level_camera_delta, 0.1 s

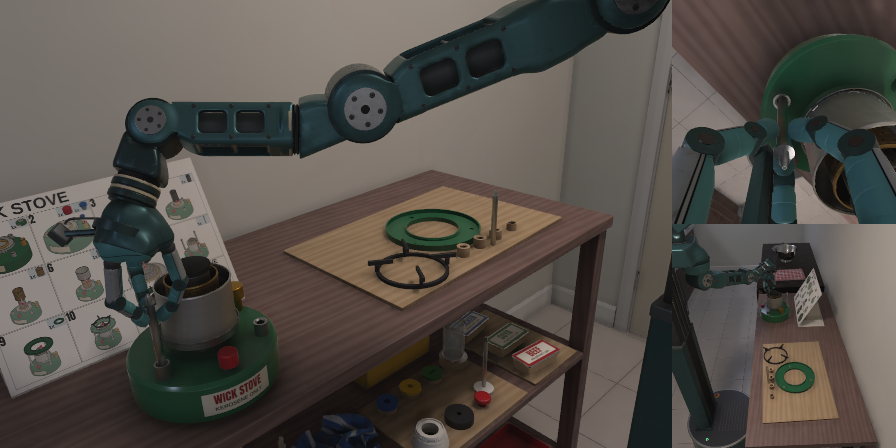R -273 384 652, -1 100 2, 47 -1 88, 12, tips 0 -14 152, 11 7 153, -13 8 152. Base. Camera 557, -2 39 92, 100 6 0

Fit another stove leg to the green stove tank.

R500500500500500500514t500492500i508505500m494504500 B500500500
